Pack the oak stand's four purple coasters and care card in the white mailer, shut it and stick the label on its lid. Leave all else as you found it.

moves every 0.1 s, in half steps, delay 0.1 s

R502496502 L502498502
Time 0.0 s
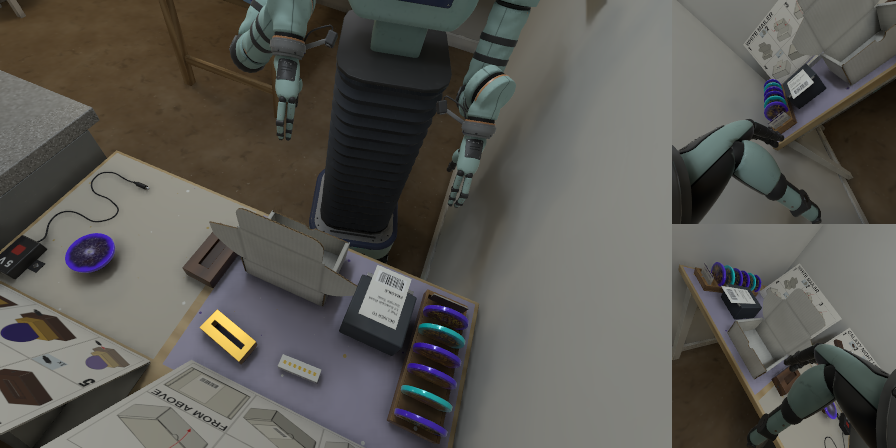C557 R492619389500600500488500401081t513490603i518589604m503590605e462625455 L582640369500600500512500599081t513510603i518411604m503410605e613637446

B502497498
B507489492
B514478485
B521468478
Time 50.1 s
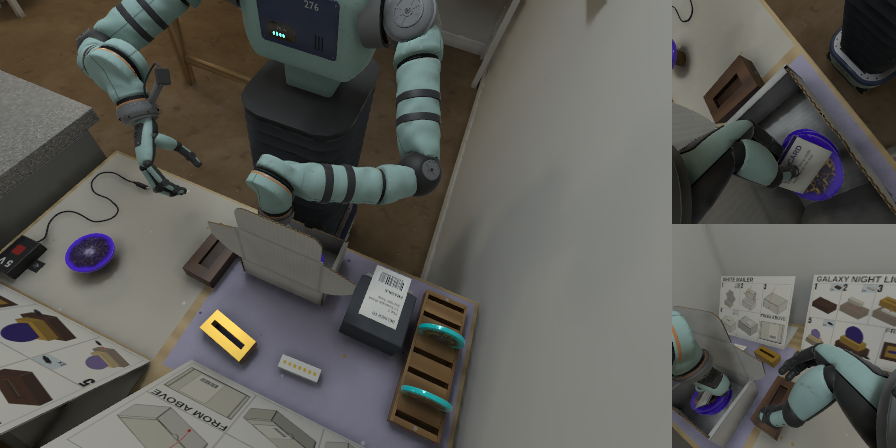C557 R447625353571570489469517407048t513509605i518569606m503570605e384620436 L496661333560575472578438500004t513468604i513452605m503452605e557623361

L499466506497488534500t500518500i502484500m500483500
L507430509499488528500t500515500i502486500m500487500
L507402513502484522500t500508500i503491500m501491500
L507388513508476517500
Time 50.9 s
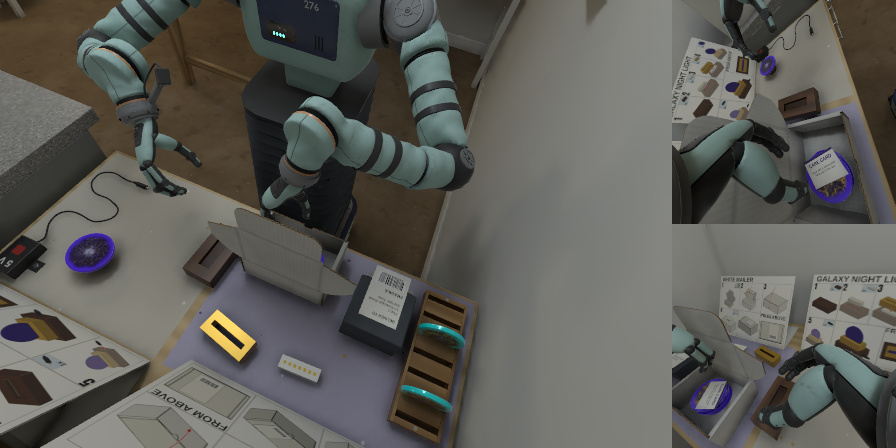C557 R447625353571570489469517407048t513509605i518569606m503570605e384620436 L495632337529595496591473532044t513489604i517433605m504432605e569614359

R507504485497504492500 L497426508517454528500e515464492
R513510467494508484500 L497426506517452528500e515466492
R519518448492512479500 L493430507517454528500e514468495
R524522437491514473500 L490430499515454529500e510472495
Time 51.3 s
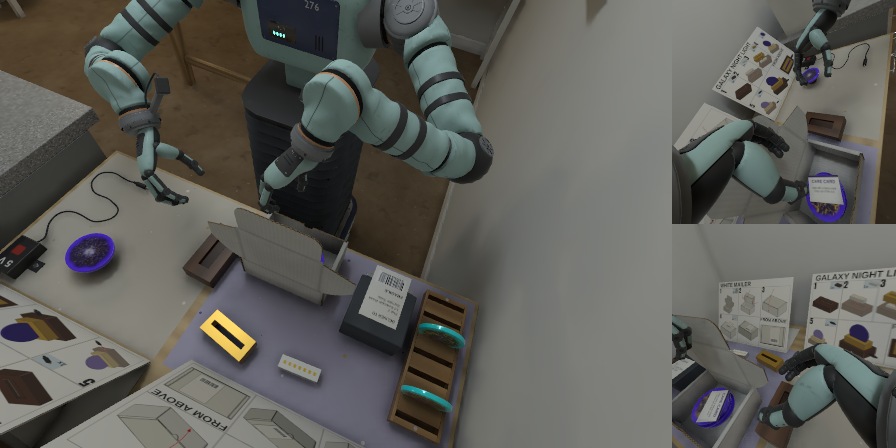C557 R449627347576563485467517407048t513509605i518569606m503570605e387623435 L493616339506599515579486560044t513489604i517433605m504432605e573606357

R532522437489514473500 L476440478513454529500
R538520442490512479500 L457452456511454531500
R548514455495508486500 L441468430507458529500
R557508466497504494500 L433484412503464526500e431522491
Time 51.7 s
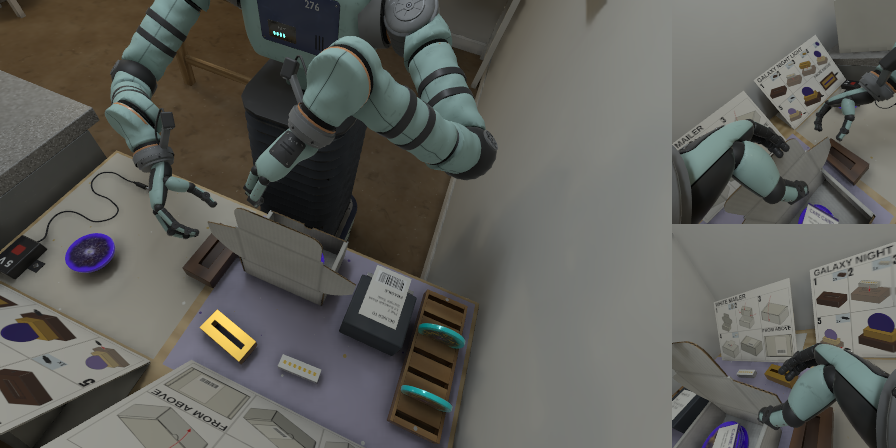C557 R457631333584548475462518409048t513509605i518569606m503570605e398632430 L485604332477595522556494583044t513489604i517433605m504432605e571601355

R562502474 L440506422500472520500
R562500478498502498500 L454526440497480514500
R557500482 L474538462
R547500485 L488544483
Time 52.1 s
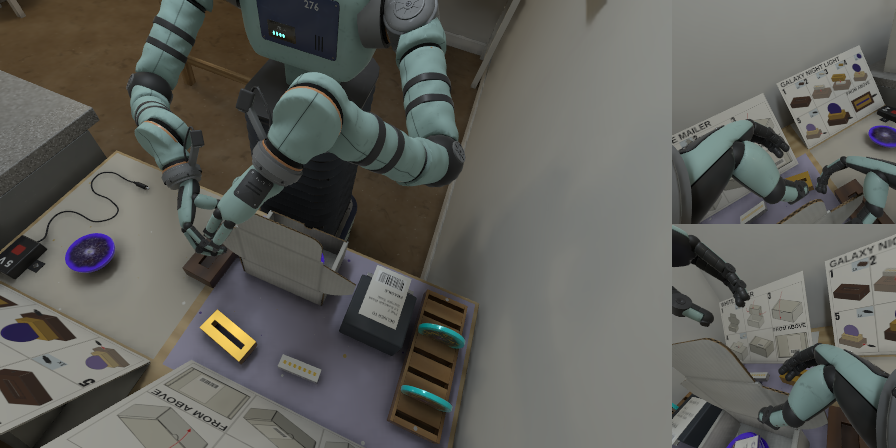C557 R470633326585546473462518409048t513509605i518569606m503570605e409634423 L473607316462591518540499592044t513489604i517433605m504432605e559605354

R527498491 L495530494
hold
hold
hold
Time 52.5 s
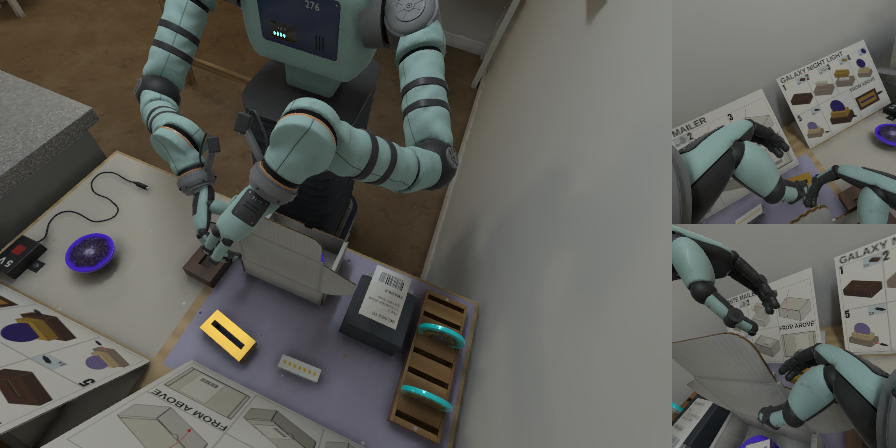C557 R475633325585546473461518409048t513509605i518569606m503570605e414634420 L472612314461591517540500592044t513489604i517433605m504432605e557609355

hold
R503498506 L505500512
R503498508 L508504521
L514502537
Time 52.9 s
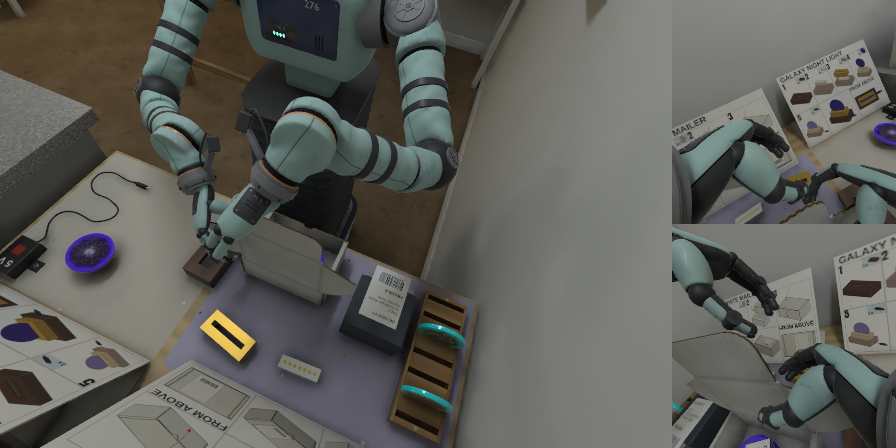C557 R475633325585546473461518410048t513509605i518569606m503570605e414634420 L472613315461591517540500592044t513489604i517433605m504432605e558610355

L521500552
L524504556
L521510554e527520513
L517514547502500500500
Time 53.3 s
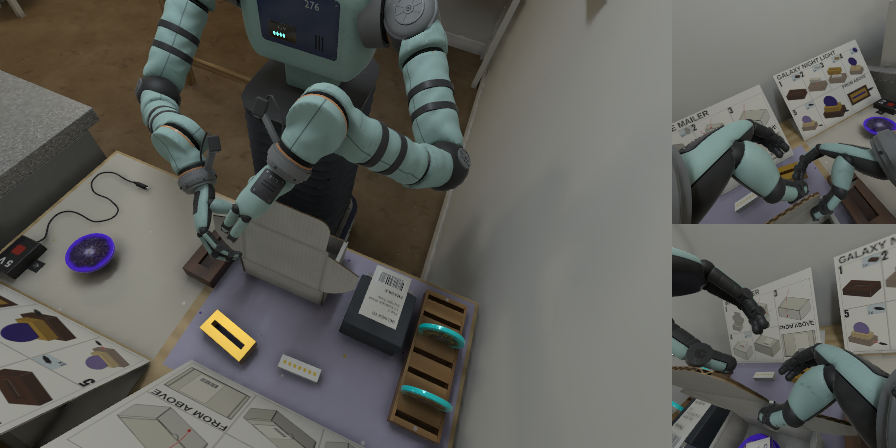C557 R475633325585546473461518410049t513508605i518569606m503570605e414634420 L477614326461591516539501592043t513488604i517433605m504432605e565612357

L514520537t499502500
Rt501503500 L511530529t499503501
Rt501505500 L506538523500500500500t498506501
R494496503 L504540516t498507501
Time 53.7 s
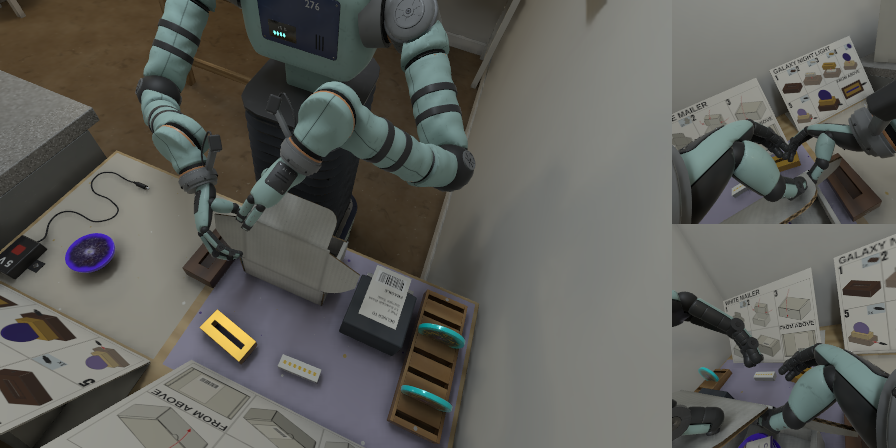C557 R475633326584546473461517409051t512506604i518569606m503570605e414635421 L480619333461590517539500592040t514485604i517433605m504432605e570616360

R486496505t502506500 L501542510t498507500
R473496511 L498538502t498507500
R459496516t501506500 L495532494t497506500
R456496519 L491524491t497504500
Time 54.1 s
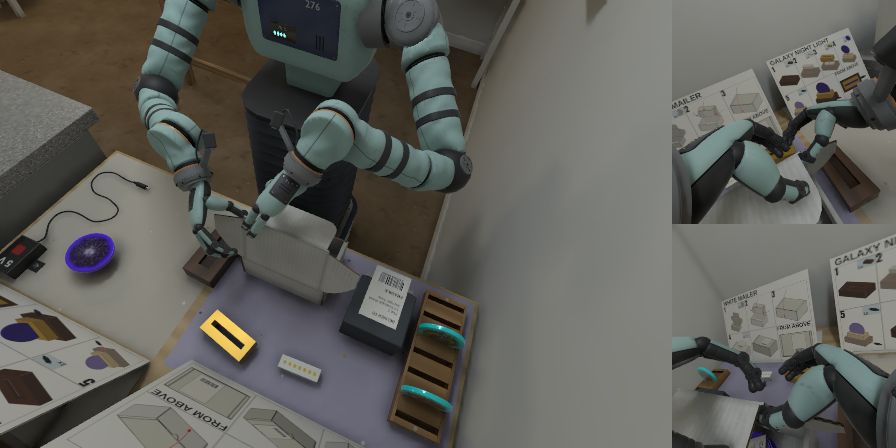C557 R472633327584546473461518410049t513508604i518569606m503570605e412635422 L481628334461590517539500592045t514490605i517433605m504432605e572622364

R463498516t500505500 L493518491
R479498510 L495510494t498500500
Rt500502500 Lt498499500
Lt498498500
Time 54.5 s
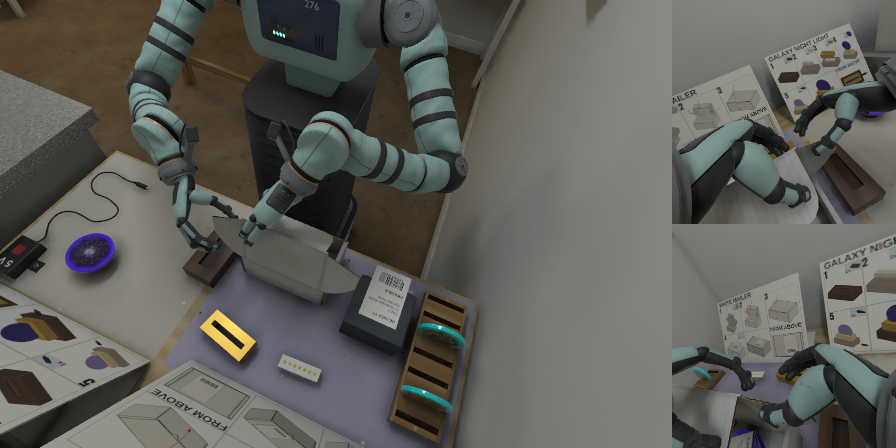C557 R466633330584546473461518410045t513511604i518569606m503570605e407635426 L479631332461590517539500592048t512493605i517433605m504432605e571624365

Lt498497500
R498496502502500502500i500497500m500497500 L500502500t499500500i501503500m500503500
R494496505505500512500t499500500i500492500m500492500 L498508496t500501500i501508500m500508500
R493496507510502521500i500494500m500494500 L495514492t500501500i500512500m500512500
R489498507513502525500t500512499i500494499m500497500 L495514494t500496500i499500500m500499500
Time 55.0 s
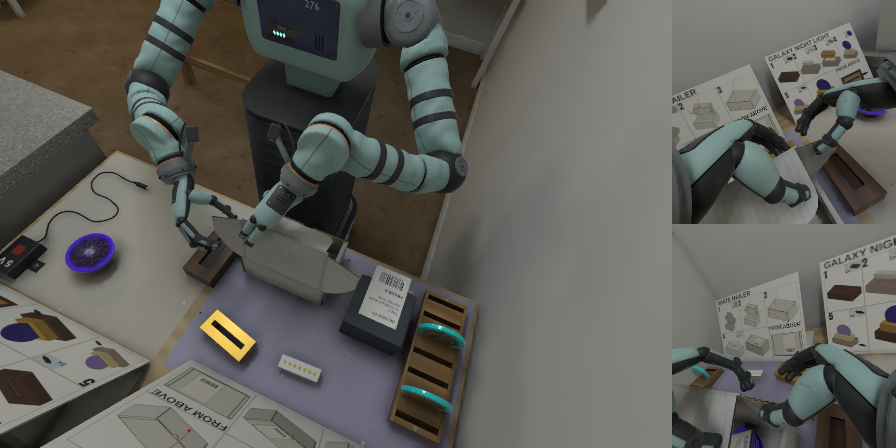C557 R465633330583550474461518410042t513512604i518566606m503567605e406634425 L479632332461590517539500592045t513493605i518435605m504435605e571624365

R489498507513502527500t502528493i499486496m500494498 L498510496t500491500i500499500m500496500
R489496509513502527500t504541484i499477492m500488496 L498508496
R489496509513502525500t504535483i499478492m500487496 L497508494t499490499i500503499m500502499
R489496507515502525500t503524488i500484494m500488497 L495510494i500505499
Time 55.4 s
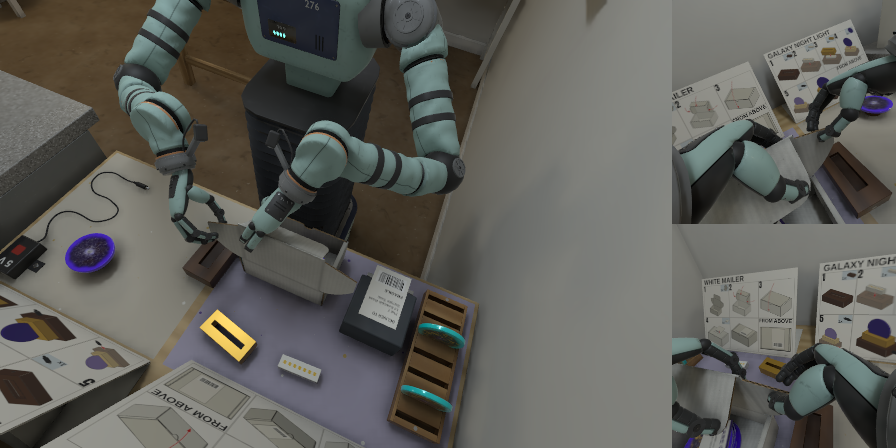C557 R462634331571567478455518412008t514534600i517550602m503558603e404628421 L479634330461590517539500592038t514487605i518438605m504436605e570625365

R487496507515502527500t502513495i500489497m500494500 L495510494i500506499m500504499
R485498508513502527500t501508498i500493499m500496500 L497508494t498495500i500507499m500504500
R487500507513502525500t500502500i499498500m500499500 Lt498494499i499507499m500504500
R491500507510500515500t499496502i500503501m500503501 L500502500t498493499i499507499
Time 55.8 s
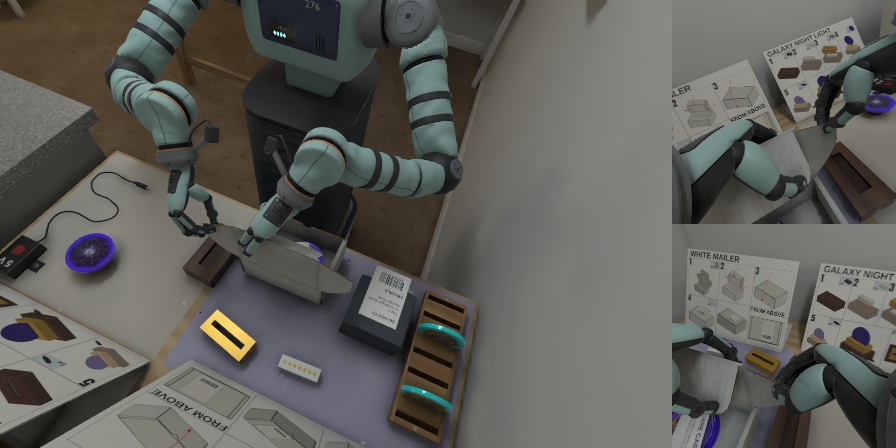C557 R460634333556581484451518415000t514538600i517548603m503553604e404621415 L478636329461590517539500592031t515483604i518440605m504439604e569626366

Rt498491503i500506502m500505502 Lt498491499i499508499m500504500
R498498502t498491502i500507502m500504501 Lt499490498i500509498m500504499
Rt499489503m500501501 Lt500489498i500509498m500505499
Rt499491501i500505501m500501500 Lt501488497i500509498m500505499
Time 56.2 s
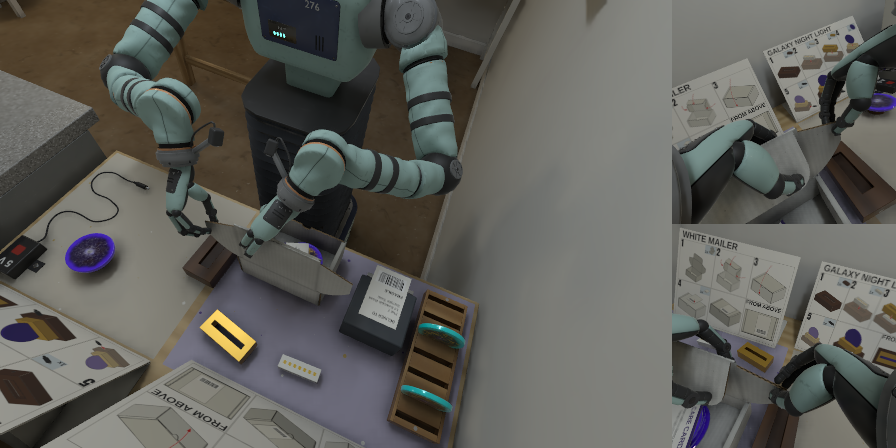C557 R459635333551585488449518416012t513530603i517553605m503556605e404619414 L478637328461590517539500592023t513479604i517444605m504443605e569626366

Rt500494501 L498496502
Li500508498m500504499
Lt501492498i500508498m500504499
hold
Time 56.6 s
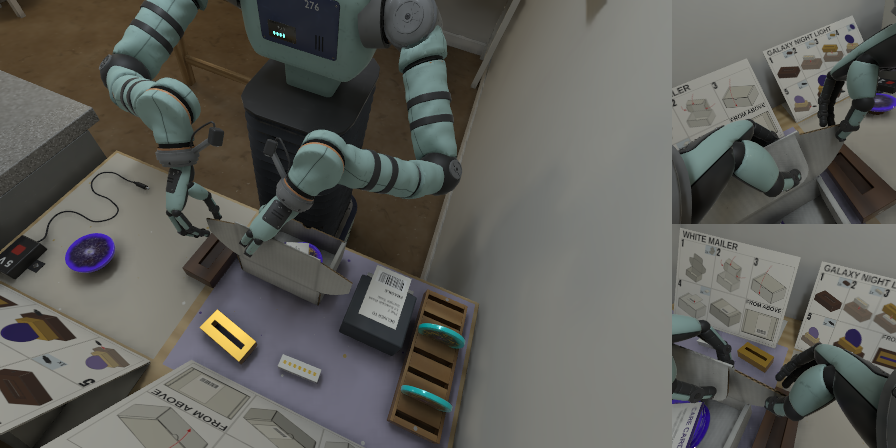C557 R459635333551585488449518416023t513522605i517557606m503557605e404619414 L478637328461590517539500592014t513474603i518449604m504447604e569626366

L500496504m500503500
Lt501495499i499503499
R500494504 L500498504t501498500i500501500m500501501
Lt501500501i500500501m500500501
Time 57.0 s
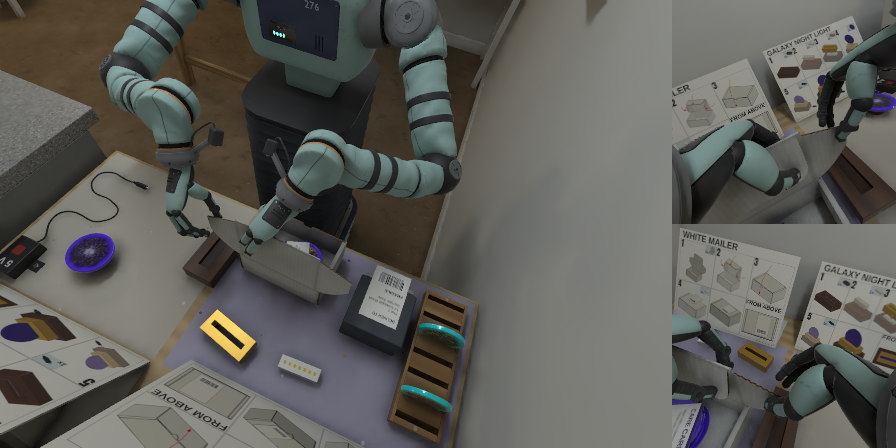C557 R459635333551585488449518416024t513521605i517558606m503557605e404619414 L478637329461590517539500592010t513473603i518451604m504449604e569627366

R500496502 Lt501501501i500500501
hold
L500498502i499500500m500500499
L498498502t500500499
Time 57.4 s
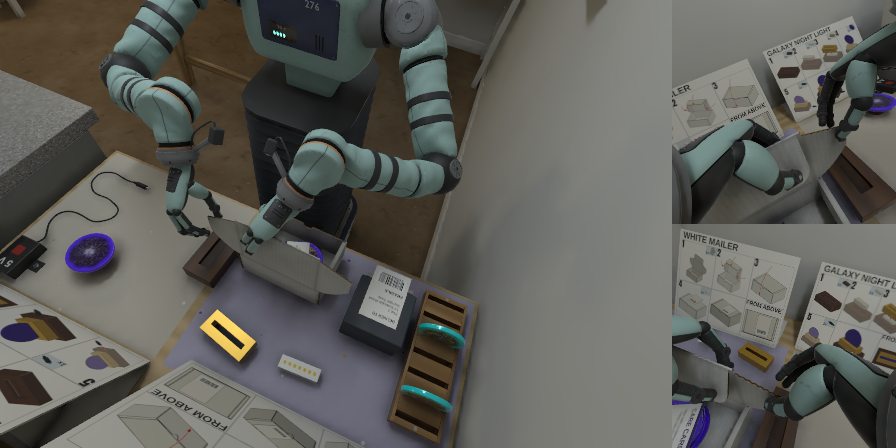C557 R459634334551585488449518416024t513521605i517558606m503557605e404619414 L478637329461590517539500592014t514476604i518449605m504448605e569626366

Lm500499500
R500498502498502500500 Lt500501500i501500500
hold
hold
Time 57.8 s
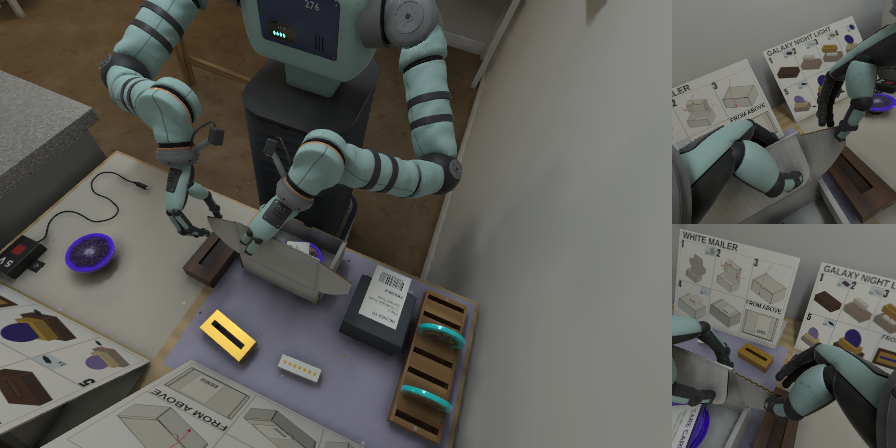C557 R459634333551585487449518416024t513521605i517558606m503557605e404619414 L478637329461590517539500592016t514477604i517449605m504447605e569626366

L500496504
L501492506t500499500
L501488506t500499500
L500480504t500501500i500499500m500499500
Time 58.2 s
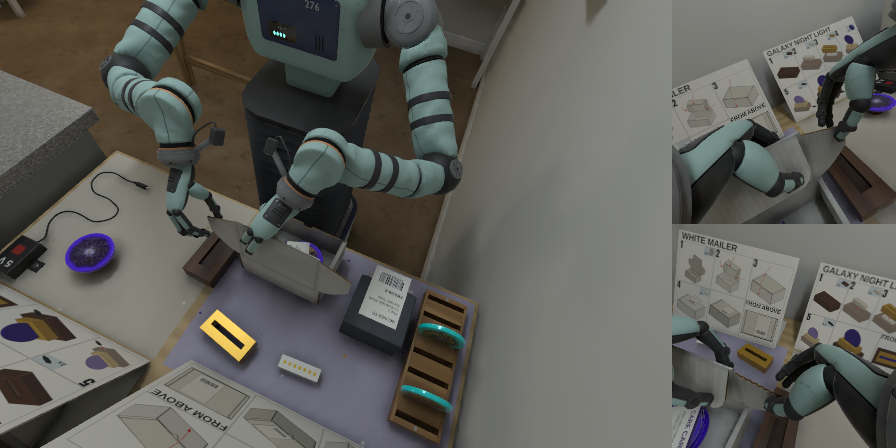C557 R459635333551585487449517416024t513521605i517558606m503557605e404619414 L478636329461590517539500592019t514479604i518448605m504447605e569626366

L502458504i500499500m500499500
L506436501t500501499i500498499m500498499
L518428494t500502499i499497499m500497499
L535436484504498500500t500504500i499492500m500494500
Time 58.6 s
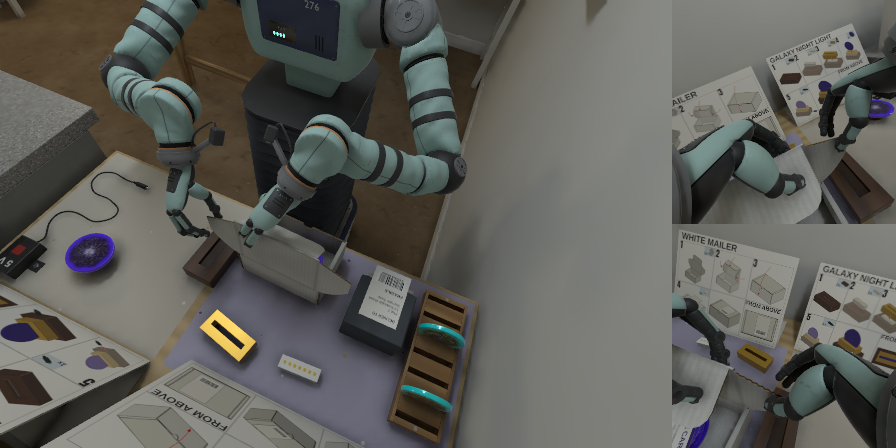C557 R459634333551585487449517416024t513521605i517558606m503557605e404619414 L479628329461590517539500592023t513481605i518446606m504445606e570622363

L565460467508494501500t500502500i500493500
L594486450512492501500e556486515
L607498445514490501500i500499500e558492520
L607498445512490501500t499500500e554488521
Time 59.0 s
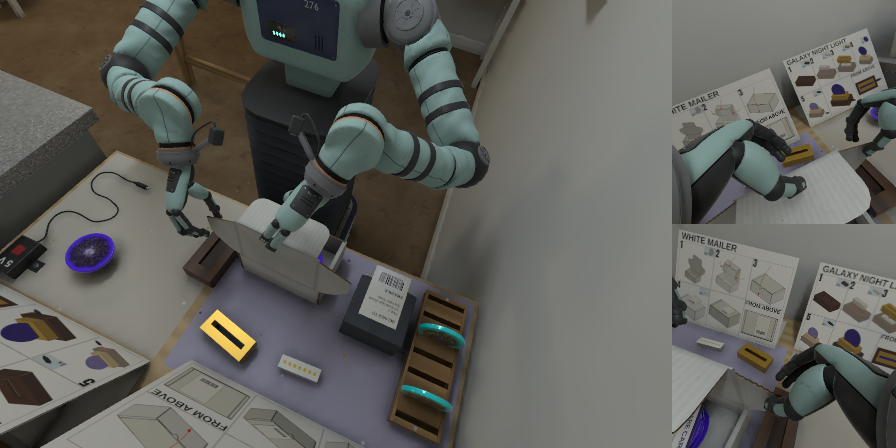C557 R459635333551585487449517416024t513521605i517558606m503557605e404619414 L492620322460589520536495593032t513483604i518439605m504439605e579615362

L605498445512490501500e546486520
L603502447512490501500e538486516
L588516455510492501500e525496514
L569532465508494499500e515508513
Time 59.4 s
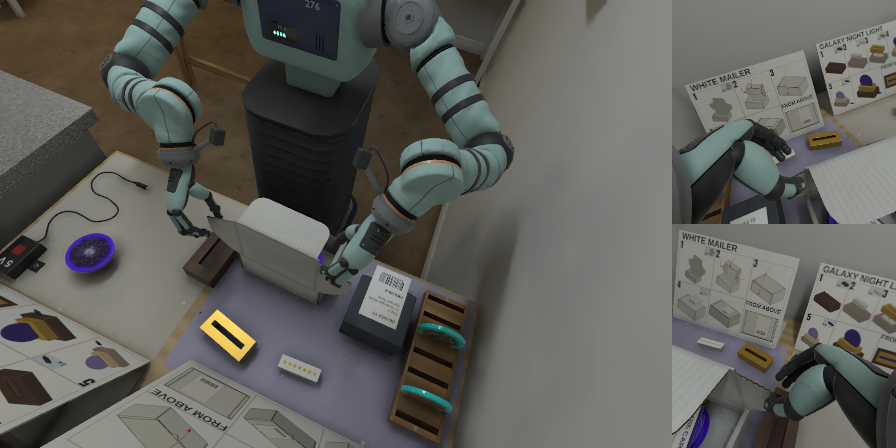C557 R459634333551585487449517416024t513521605i517558606m503557605e404619414 L516620309457586526529486595032t513484604i518439605m504439605e590612367

L540544482e505520514
L518546494
L504528500
hold
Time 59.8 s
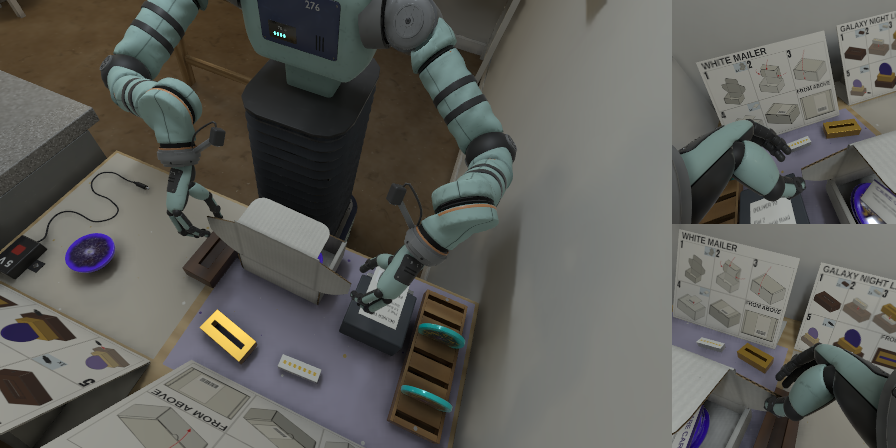C557 R459634333551585487449517416024t513521605i517558606m503557605e404619414 L526629304456585528526482595032t512484604i518439605m504439605e592615370

hold
hold
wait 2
L498496504
L496496504
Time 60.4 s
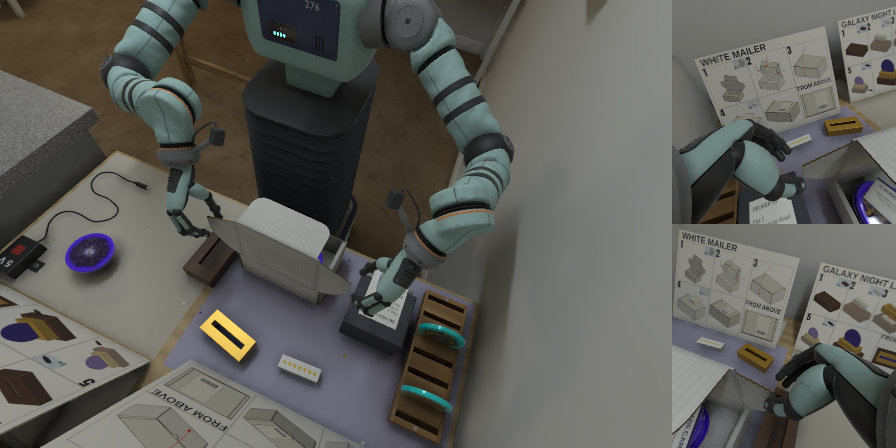C557 R459635333551585487449517416024t513521605i517558606m503557605e404619414 L526631304456585528526483595032t512484604i518439605m504439605e592616371

hold
hold
hold
R499500508500502500500t500507500i500494500m500495500 L487506507500502502500t500495500i500505500m500505500
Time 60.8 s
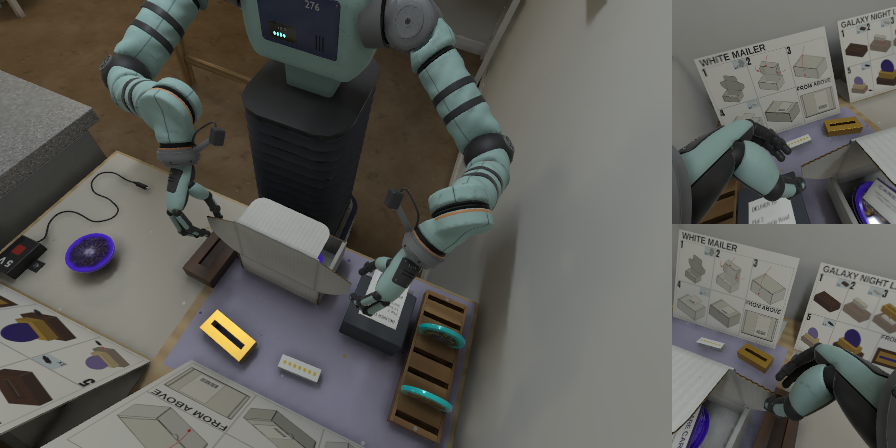C557 R459635333551585487449517416024t513521605i517558606m503557605e404619414 L526631304456585528526483595032t512484604i518439605m504439605e592616371

R499504512500504500500 L477518510500504502500
R497506512500504500500i500494500m500495500 L475520511500504500500i500505500m500506500
R497506510500504500500t500505500i500493500m500495500 L477518510500504498500t500496500i500505500m500506500
R497504508t500505500i500494500m500495500 L483512508i500505500m500506500
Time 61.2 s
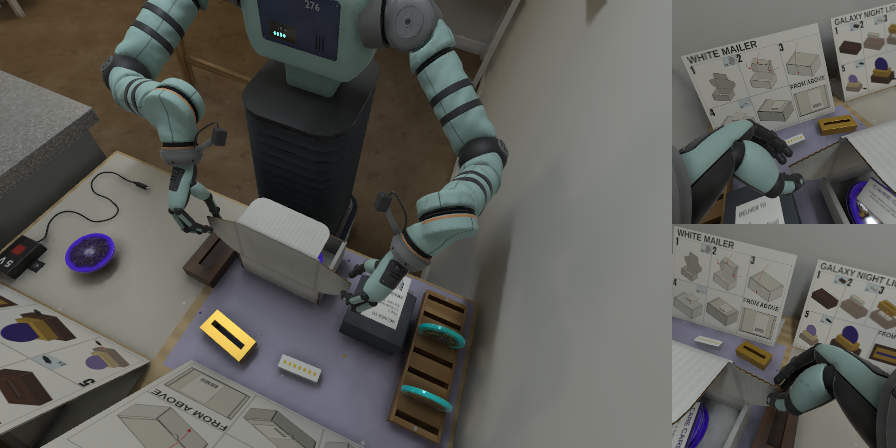C557 R459636335550585485446517417012t513528605i517552606m503552605e404620415 L522635305457585529529482594022t513479604i517444605m504444606e590618371

R499500508500502500500t500505500i500493500m500495500 L489506507500502500500t500497500i500505500m500506500
Rt500505500i500493500m500495500 L494502505t500497500i500505500m500506500
Rt500506500m500495500 Lt500496500i500505500m500506500
Rt500505498i500496498m500498499 L498496502t500496500i500505500m500506499
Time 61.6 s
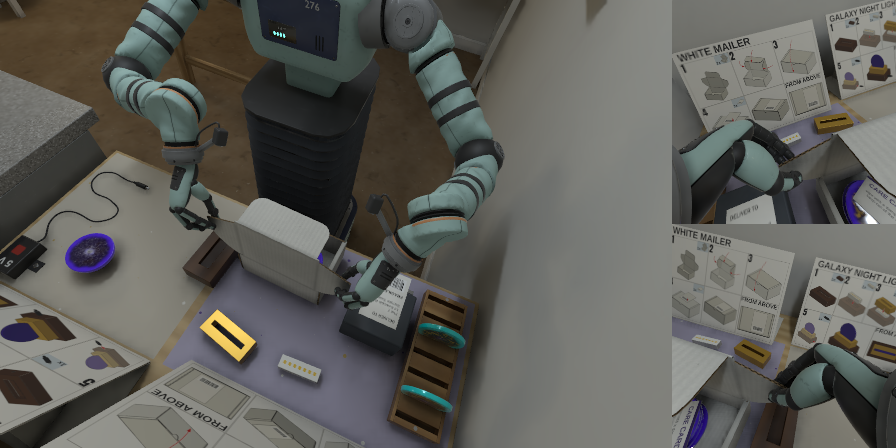C557 R459637336550585485445517418002t513532605i517545606m503547606e403621416 L520637306457585530530482594012t513476604i517450605m504452606e589620371

Rt501511496i500494497m501498498 Lt500496500i500505500m500506499
Rt502516493i500492496m501496497 Lt500496500i500506500
Rt502517493i499493496 Lt500496500i500505500m500501500
Ri499493496 Lt500497499i500502499m500501499
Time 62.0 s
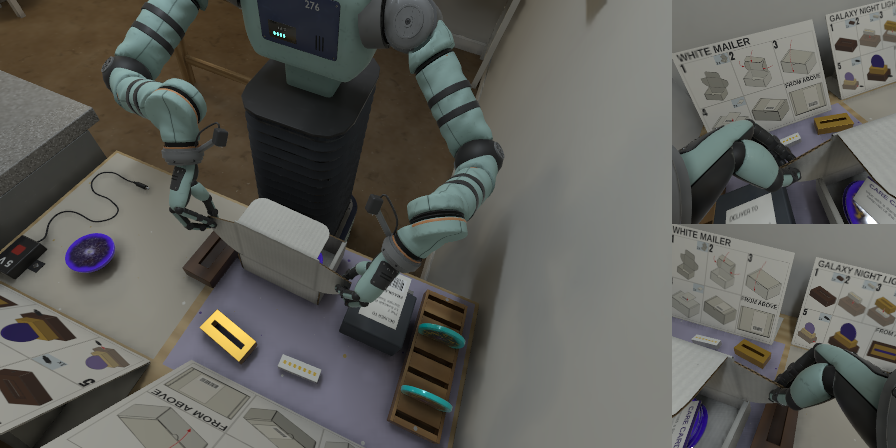C557 R459637336550585485445518418000t512532605i518542605m504546605e403621416 L520637306457585530530482594003t513472605i518455606m504457606e589620371

R500496504500502500500i499493496 Lt501492497i500504497m500503498
R503496506500510500500t503515494i500493496 L499496508498490500500t501487495i499507496m500506497
R507496509500518500500 L499496514498480500500
R516496515498528500500 L500496522500472500500t502487496i499507497m500507497
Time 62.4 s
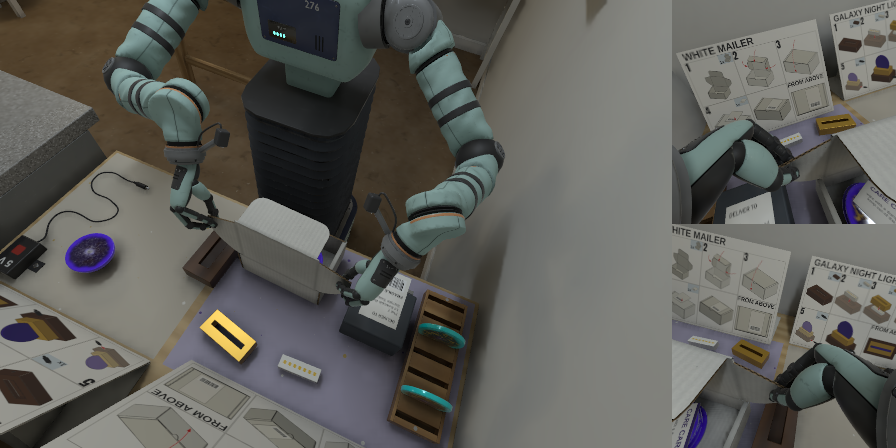C557 R459637336549585482441518421000t512532605i518541605m504546605e404621415 L520637307456585527525483595000t512470604i517459604m503456605e590620371

R522496518498536500500 L497496528500466500500e514510517
R528498519500540500500 L493496535500460502500t504488496
R532498519500540500500 L490498537502460502500m501508496
R536498517500530500500t506515494i498493496 L486498538502470500500
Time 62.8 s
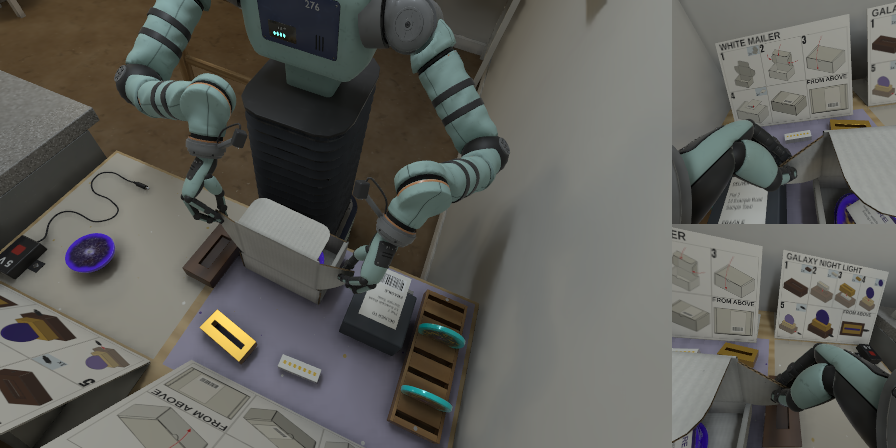C557 R462637339542585469422517440000t510533604i519542605m504546605e410623413 L520636312450585514499483599000t510468603i516458605m502457605e594621375

R537498510500518500500 L483500534500480500500
R533498507500512500500 L481500530500488500500m501502499
R530500503500508500500 L479500526502494502500
R526500499500504500500 L478500520502498502500t497487495i501512495m501500500
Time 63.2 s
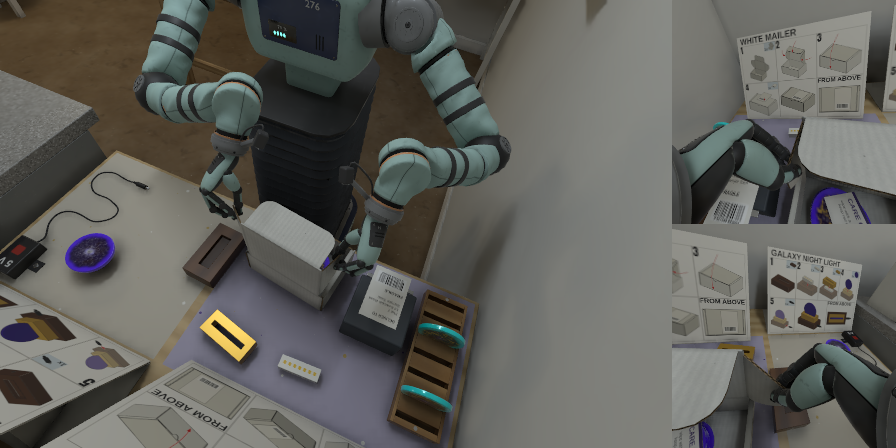C557 R469637341537585464414517452000t511532604i517543605m504544604e419626411 L518636317449586505484484597000t517470604i516453606m503461604e595621376

R518500498500502500500 L481502516502500502500t495488495
R510500499 L485502512
Lt493489496
hold
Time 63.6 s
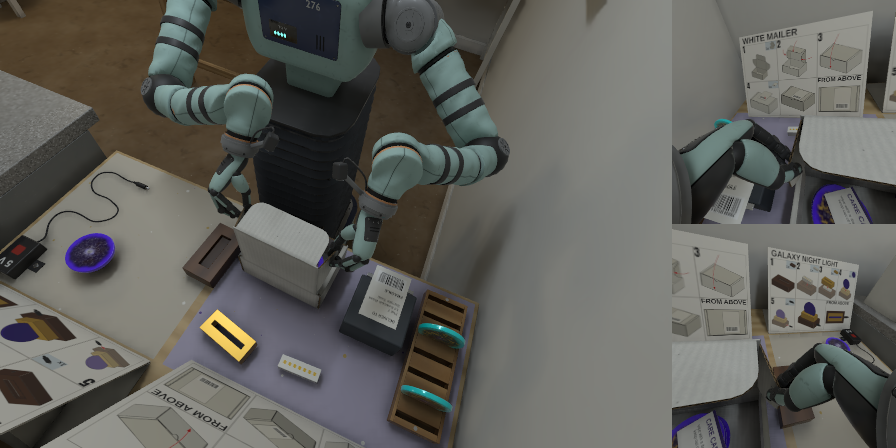C557 R472637340536586463413516454000t516531605i516544606m504543603e423626409 L516636319448586504481484597000t518469604i517452606m504460604e594622376

hold
Rt499513496i501493497 L491500507502504502500t494492497i500511496
Rt499504499i500498499 Lt498497499i500504499
Rt500499500i500501500m500501500 Lt500501500i500499500m500499500
Ri499502501m500502500 Lt500501500m500498500
Rt500499499m500503500 Lt499501500i500498500m500497500
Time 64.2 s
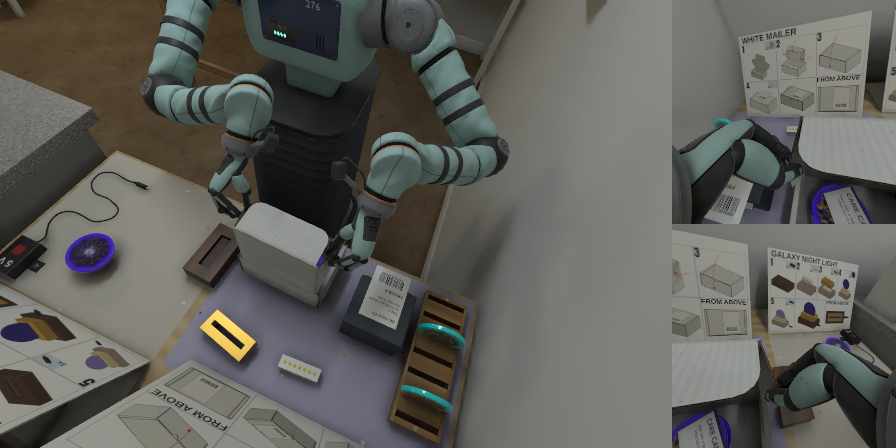C557 R472637340536585463413516454002t517529605i516544606m504543603e423626409 L515636319448586504481484597002t519470604i517452606m504460604e594622376

Rt499499499i499503500m500503500 Lt499502500i500497500m500497500
Rt499496500i499507500m500506501 Lt498505500i500493500m500492501
Rt497489499i500517499m500512501 Lt495513500i501486499m500485501
Rt497486500i501523497m500517502 Lt495518500i501480497m500480501
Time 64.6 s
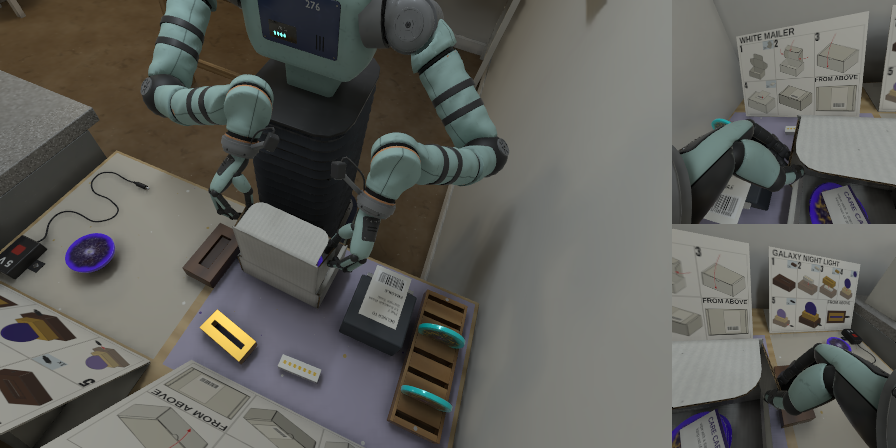C557 R472637340537585463413517453008t517527605i515548606m504547603e423626409 L515637320448585505482483597009t519473604i516448606m504456604e594622376

Rt497483500i502526495m500520502 Lt496519500i502477496m500479501
Rt498482500i503522496m500522500 Lt498519500i502475496m500480501
Rt499482500i502514501m499524499 Lt499518500i501482499m500479500
Rt499485500i501508503m499521499 Lt499517499i500491502m500474498
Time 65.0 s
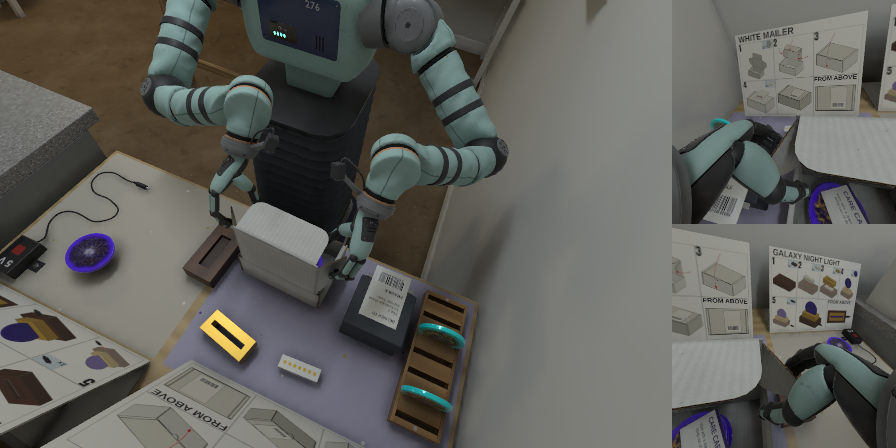C557 R472637340537585463413517453051t514509605i517576602m504569606e423626409 L515637320448585506483483597054t514494605i518423603m504431606e594622376

Rt500492500m500509500 Lm500483499
Rm500500501 Li499500502m500493500
Rm500496500 Li499498500
hold
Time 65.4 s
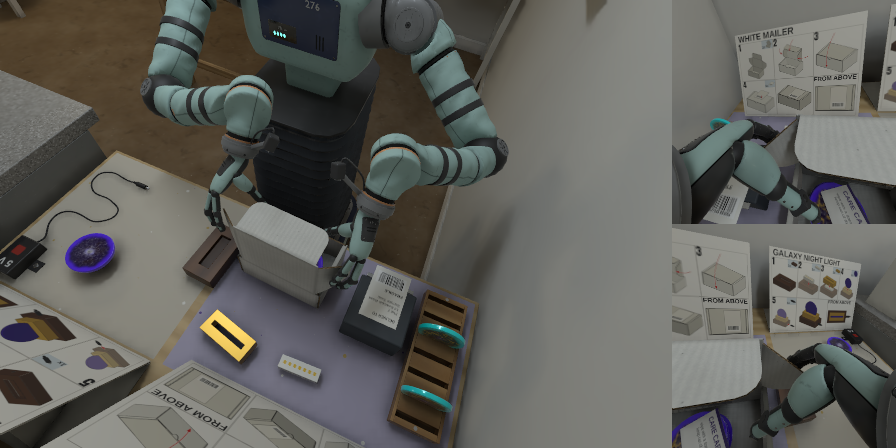C557 R472637340537585463413517453078t513495605i518584605m503586605e423626409 L515637320448585506483483597081t513510603i518413605m504408605e594622376

Lm500501500
L500496502500502500500
L503490494500516498500
L509482485498532496500
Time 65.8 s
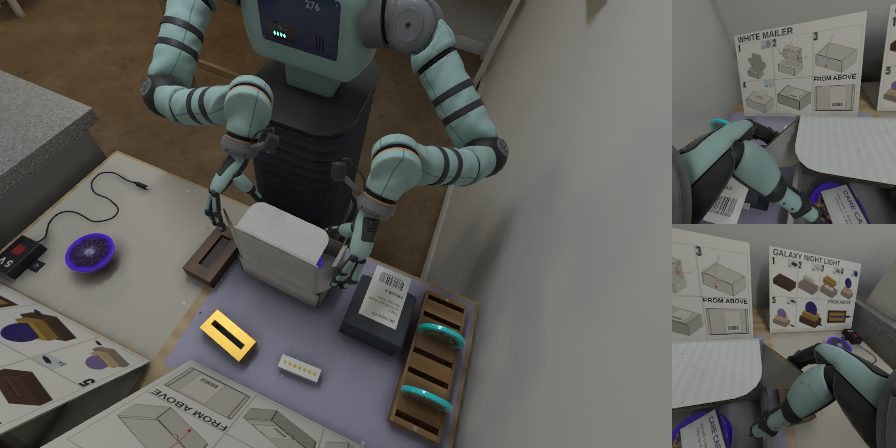C557 R472637340537585463413517453076t513495605i518584605m503583605e423626409 L515637319448585507485483597081t513511603i517411604m504410605e594622376

L510476479495548494500e497488490
L510472475493558495500e488488483
L505470473489562495500
L499472474485562495500
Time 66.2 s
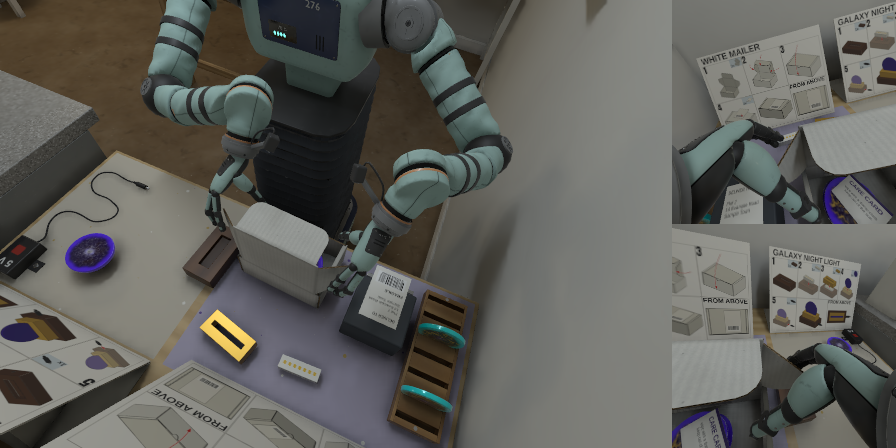C557 R472637340537585463413517453076t513495605i518584605m503583605e423626409 L517632314457588522522486597081t513511603i517411604m504410605e594619374

R498496504 L496472476483562496500
R499494508 L494476479480564496500
R499492510 L492482483476564502500e457504476
R497492512 L489488487475562511500e454512480
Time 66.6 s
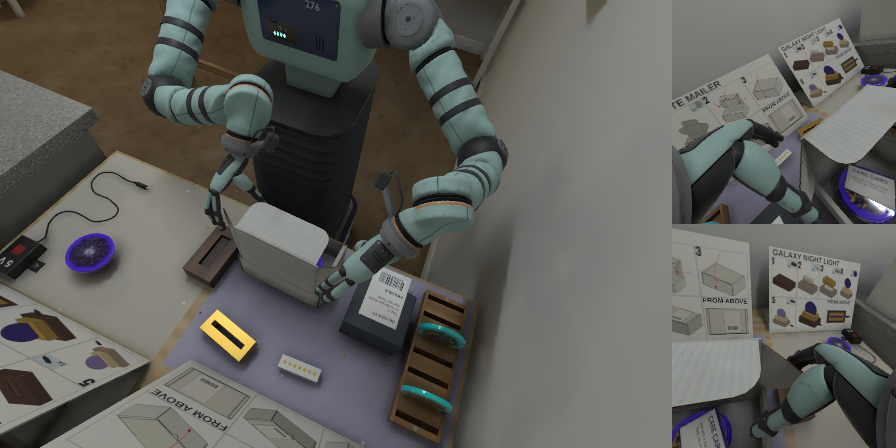C557 R472637341537585463413517453076t513495605i518584605m503583605e423626410 L517627309472592527565497576081t513511603i517411604m504410605e588616368

R497490514 L483494492473562515500e452514483
R498490516 L480498496472560519500
R498490520 L478500500476550519500
R496488522e511516511 L481502508481536516500
